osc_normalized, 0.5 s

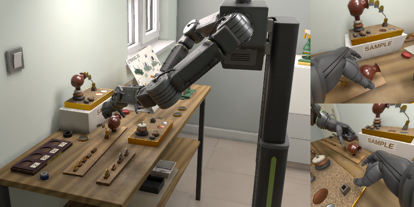R 473 -116 67, -16 66 -74, 97 24 1, 28, tips 13 11 104, 12 68 106, 5 37 62, -8 34 55, -18 33 50. L 576 10 90, -4 -57 -82, -100 6 0, 57, tips 12 8 104, 13 -86 105, 6 -37 62, -8 -34 55, -18 -33 50. Base. Camera 53 1550 721, 20 -92 -34, -98 -21 0

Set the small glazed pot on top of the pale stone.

[0.007, -0.047, -0.001, -0.005, -0.001, 0.047, 0.29, 0.000, 0.000, 0.000, 0.000, 0.000, 0.000, 0.000, 0.000, 0.000, 0.000, 0.000, 0.000, 0.000, 0.000, 0.000, 0.001, -0.001, -0.005, -0.001, 0.002, -0.004, -0.41, 0.000, 0.000, 0.000, 0.000, 0.000, 0.000, 0.000, 0.000, 0.000, 0.000, 0.000, 0.000, 0.000, 0.000, 0.000, 0.000, 0.000, 0.000]
